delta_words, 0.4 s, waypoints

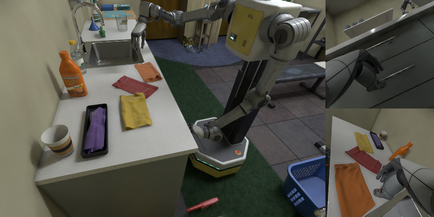R -135 432 1093, 1 100 0, -50 0 -86, 30, tips 15 28 135, 25 74 136, 6 74 136, -11 74 132. L 132 824 710, -89 45 3, 45 89 12, 30, tips 15 -27 134, 25 -74 135, 7 -73 135, -11 -74 132. Base. Camera 1505, 2 66 75, 100 -3 0

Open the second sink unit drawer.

R right 0 close 1t500499500i500500500m500500500r500500500 L left 38 down 17 near 2 tipright 1 open 1t500500500m500501500r500500500 B500500500
